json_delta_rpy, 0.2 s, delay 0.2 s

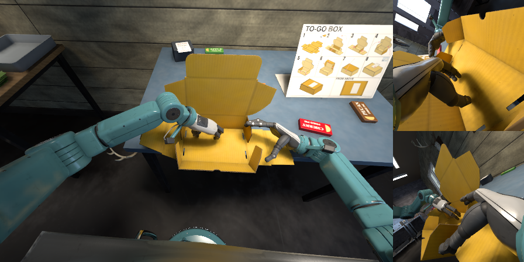R 449 -180 878, -38 91 -13, 89 40 22, 96, tips 15 -21 118, 21 114 121, 1 115 120. L 495 -9 824, 28 -4 -96, 1 100 -4, 56, tips 15 -11 124, 21 -82 126, 4 -83 125. Base. Head 4 54. Camera 151 5 1325, 59 4 -81, 7 -100 0

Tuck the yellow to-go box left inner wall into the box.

{"right": {"position": {"x": -0.2, "y": -0.1, "z": -3.3}, "rotation": {"roll": -0.3, "pitch": 0.7, "yaw": 0.0}, "middle": {"middle_x": 1.3, "middle_y": 0.8, "middle_z": 0.1}}, "left": {"position": {"x": -13.9, "y": -5.6, "z": 27.3}, "rotation": {"roll": 0.0, "pitch": 0.2, "yaw": 0.2}}}
